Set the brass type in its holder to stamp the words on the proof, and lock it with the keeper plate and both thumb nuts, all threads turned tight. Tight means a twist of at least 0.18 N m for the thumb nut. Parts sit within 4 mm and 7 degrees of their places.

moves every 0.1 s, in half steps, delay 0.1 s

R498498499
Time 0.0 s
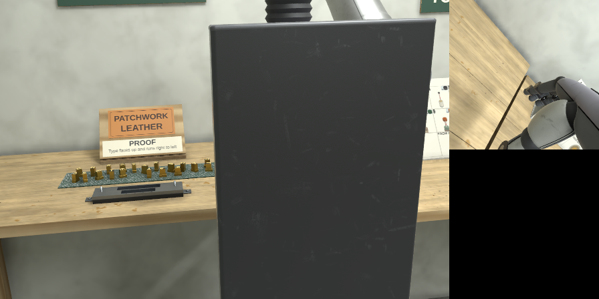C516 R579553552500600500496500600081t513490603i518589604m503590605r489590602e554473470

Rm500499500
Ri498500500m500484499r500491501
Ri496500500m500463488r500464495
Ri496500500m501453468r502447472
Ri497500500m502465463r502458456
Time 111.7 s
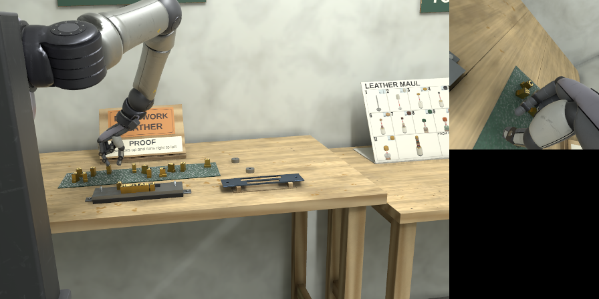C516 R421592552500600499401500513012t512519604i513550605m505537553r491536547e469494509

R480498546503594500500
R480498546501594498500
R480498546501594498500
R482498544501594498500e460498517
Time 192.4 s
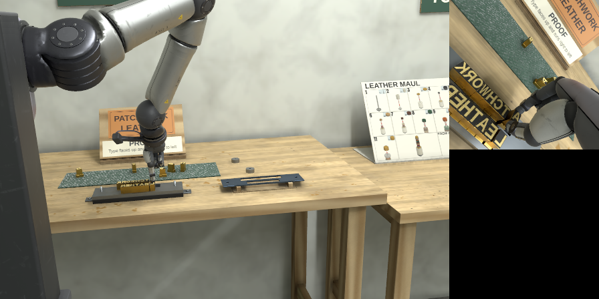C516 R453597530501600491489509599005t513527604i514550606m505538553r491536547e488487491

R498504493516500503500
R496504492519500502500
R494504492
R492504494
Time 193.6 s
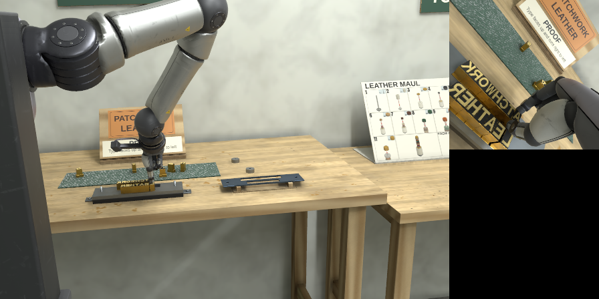C516 R452598529500600501489499599005t513527604i513553606m505538553r491536547e494493486

Rt501500500i499502500
Ri499502500
Rt500499500i499502500
Rt500499500i500502500
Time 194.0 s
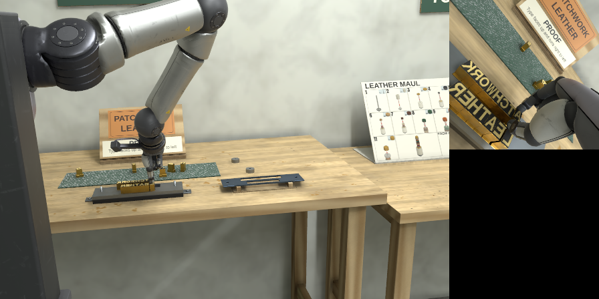C516 R452598529500600501489499599006t513528604i512556606m505538553r491536547e494493486

Ri500503500
Ri500502500
hold
Rt501500500
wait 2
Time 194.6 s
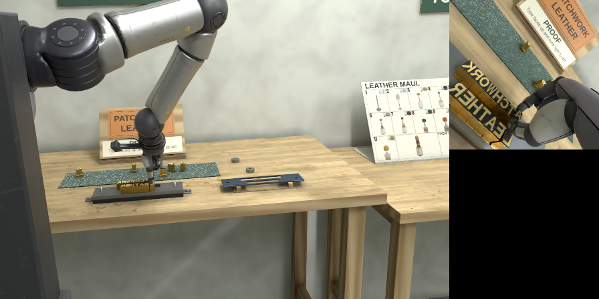C516 R452598529500600501489499599007t513529603i512559606m505538553r491536547e494493486

hold
hold
R497500500
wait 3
R497496500
R498492499
R498484499
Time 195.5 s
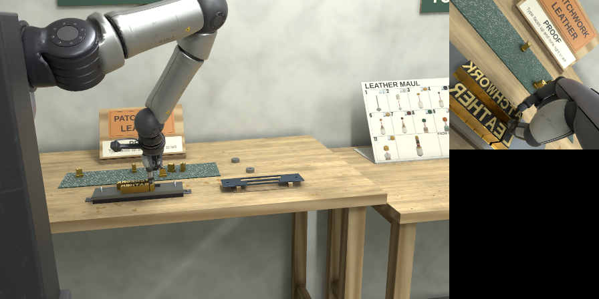C516 R452598529500600501489499599007t513528603i512559606m505538553r491536547e494493487

R498476499
R498476499
R499478502500498500500
R500480510500486500500i502502500
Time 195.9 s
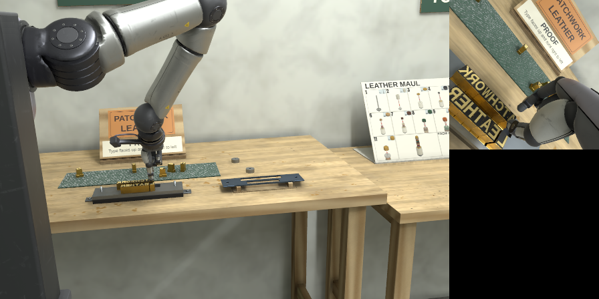C516 R452595529500600501489499599007t513528603i512559606m505538553r491536547e493490486

R499482523500468500500
R502486538500442500500i502502500
R502492551500422500500i502502500
R504496558500408500500i502502500
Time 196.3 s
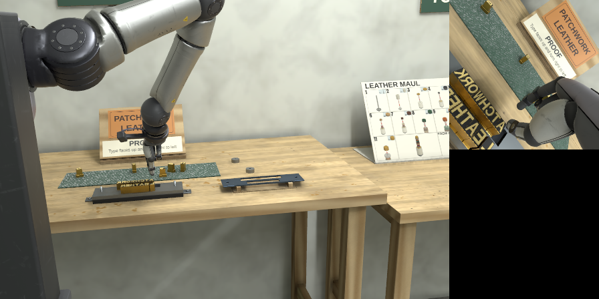C516 R452593533499600501469499595008t513528603i514561606m505538553r491536547e493487485

R505498561500402500500i502502500
R507498560498400499500i502501500
R509498562500400497500e504566524
R509498562500402497500e486560543
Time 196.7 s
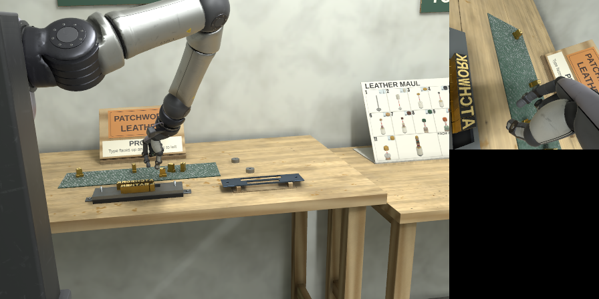C516 R453593543499600501425499566009t513528603i517563606m505538553r491536547e495493485

R509498562500402500500
R506498562500402500500
R502498561499404502500
R498498553499416502500
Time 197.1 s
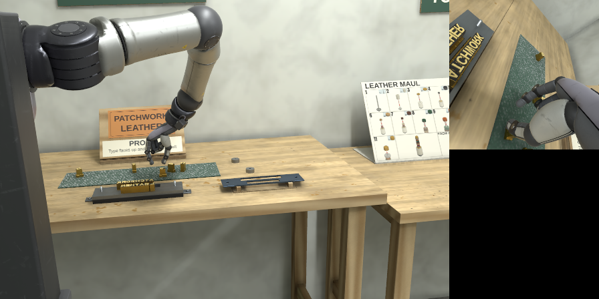C516 R455593553501600500401501517009t513528603i517563606m505538553r491536547e491502493

R497500542499432502500
R498500524502458501500
R498498512502478501500
R499498502
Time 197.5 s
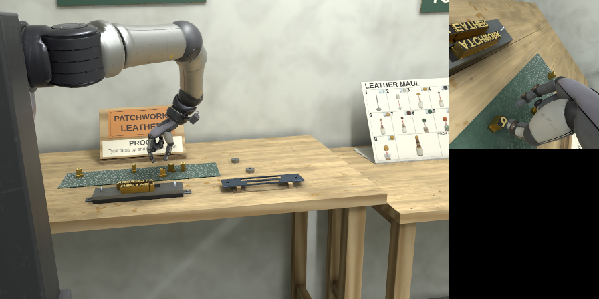C516 R455593560500600500402500481009t513528603i517563606m505538553r491536547e480509505

hold
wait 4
R500496497
hold
hold
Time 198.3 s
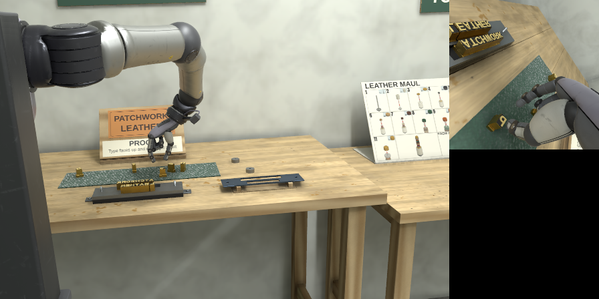C516 R455593560499600500402499479009t513528603i517563606m505538553r491536547e479510506

R500498497
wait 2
R497506497t499491501i495496499m500499510r501498508
R497512497500502497500
R495522496m500499507r500498506
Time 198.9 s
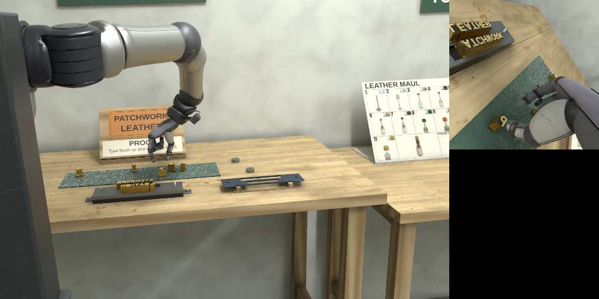C516 R455593560499600500402499479012t513524604i515561606m505536558r492534551e479510505

R497528497m500500502r500500502
R497532497r500500501
R498528499
R498524499
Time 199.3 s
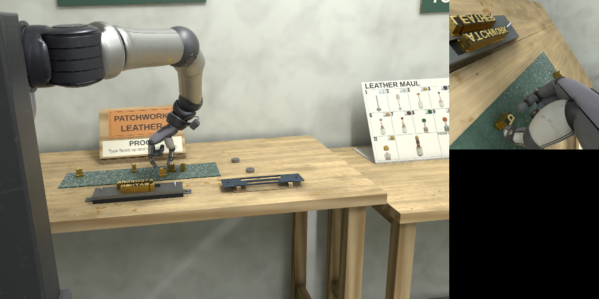C516 R455598560501600500402501480015t512520604i513559605m505536562r492534555e478512506

R498518499
hold
hold
R498500499
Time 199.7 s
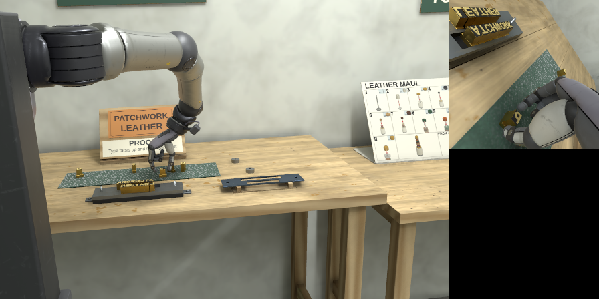C516 R455601560501600500402500480015t512520604i513559605m505536562r492534555e476515507

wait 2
Rt500504500i500495500
Rt500505500
Rt500505500i500494500
Rt500504500i500494500
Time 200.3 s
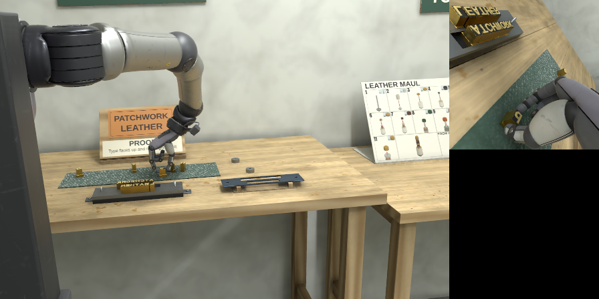C516 R455601560501600500402501480010t512523604i513555606m505536562r492534555e476515507

Rt500504500i501494500
Rt500504500i501494500
Rt500502499i500496499
Rt501507498i501493497m500500498r500500499
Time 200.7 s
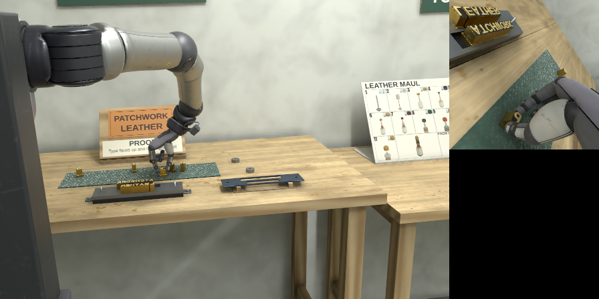C516 R455601560501600500402500480006t512525605i513551606m505536562r492534555e476515507

Rt501511496i502489495m500500497r500500497
Rt501512496
Rt501512496i502489496m500500497
Rr500500498
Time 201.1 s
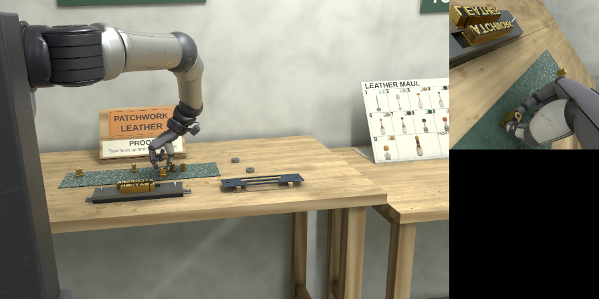C516 R455601560501600500402501480004t513526604i513550605m505536560r492534553e476515507

Rm500500497r500500498
Rt501511497r500500498
hold
Rm500500498r500500498
hold
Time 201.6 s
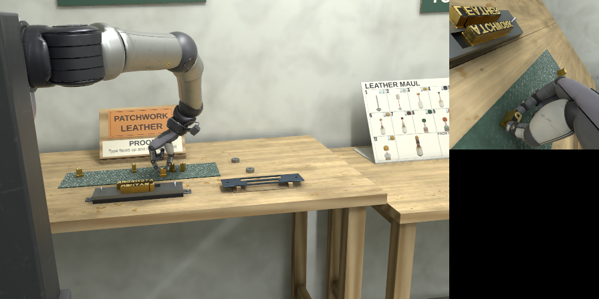C516 R455601560501600500402501480004t513526604i514550605m505537556r492534550e476515507

hold
R498494499m500501498r500501498
R498480499
R498464499
R498452499
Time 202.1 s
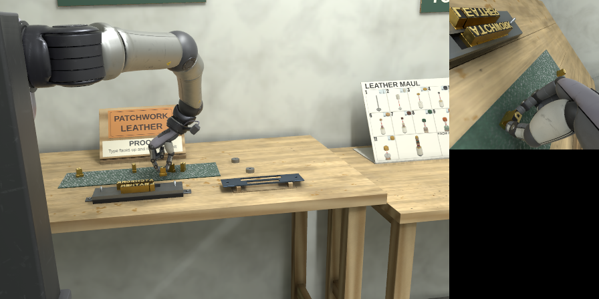C516 R455600560501600500402501480005t513526604i514550605m505538553r492535547e476515507

R498448496500502500500t502512497i501489497m500500499r500501499
R500454487500516500500
R501464477500532500500
R500478462500556500500
